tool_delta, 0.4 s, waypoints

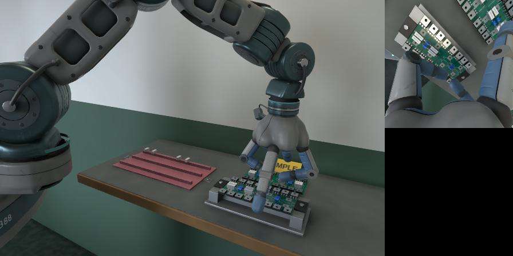R 187 269 528, 2 100 4, 86 0 -51, 12, tips 0 -16 127, 124 0 139, 0 16 128, -124 0 138. Base. Camera 341, 1 27 96, 100 -3 0

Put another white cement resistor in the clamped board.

R501497494500500500501t500500500i500500500m500500500r500500500 B500500500
